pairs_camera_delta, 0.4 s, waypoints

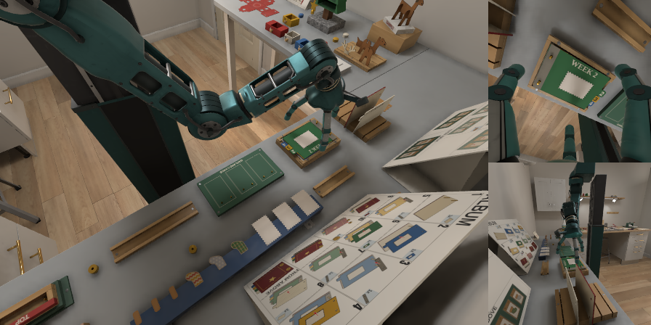R 210 -112 706, 1 58 82, -82 47 -33, 148, tips 0 -84 153, 73 42 153, -73 42 153. Base. Camera 607, -1 -57 -82

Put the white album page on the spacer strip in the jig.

position x=+10 y=-1 z=-5 rotation rx=-3.8 ry=-2.8 rz=-13.4 grip=-30 thumb thumb_x=+0 thumb_y=+16 thumb_z=+0 index index_x=-16 index_y=-9 index_z=+0 middle middle_x=+16 middle_y=-9 middle_z=+0 | base forward=+0 left=+0 turn_left=+0.0
